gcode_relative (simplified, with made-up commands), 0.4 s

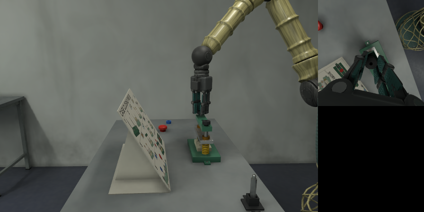R 610 -260 171, 0 0 -100, -60 80 0, 27. Camera 945 785 439, -14 -96 -22, -99 15 -2

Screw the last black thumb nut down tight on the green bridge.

G91 G1 X0.2 Y0.5 Z-0.1 A-0.1 B0.0 C-0.6 S41.7
